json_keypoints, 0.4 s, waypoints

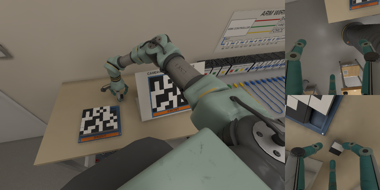R 599 -169 60, 0 0 -100, 92 -39 0, 60, tips 0 -38 147, 33 19 146, -33 19 146. L 354 385 407, 0 0 -100, 0 -100 0, 142, tips 0 82 147, 71 -41 147, -71 -41 147. Base. Head -31 50. Camera 92 -38 670, 55 -33 -77, -52 -86 0
{"right": {"points": [599.6, -168.8, 180.4, 562.1, -153.4, 60.5, 635.9, -184.5, 60.2], "thumb": [0.0, -37.9, 146.7], "index": [33.3, 18.8, 146.2], "middle": [-32.6, 19.3, 146.3]}, "left": {"points": [354.0, 384.8, 527.2, 353.8, 303.5, 407.4, 353.8, 465.6, 407.0], "thumb": [0.0, 82.0, 146.6], "index": [71.1, -41.1, 146.5], "middle": [-71.1, -41.0, 146.5]}, "base": [0.0, 0.0, 0.000], "head": [-0.542, 0.874]}

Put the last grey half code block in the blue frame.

{"right": {"points": [600.4, -168.8, 154.4, 566.3, -154.8, 34.5, 633.5, -183.1, 34.3], "thumb": [0.0, -34.6, 146.7], "index": [31.0, 17.6, 146.2], "middle": [-30.5, 17.2, 146.3]}, "left": {"points": [354.3, 384.7, 527.1, 354.1, 303.5, 407.2, 354.1, 465.6, 407.0]}}
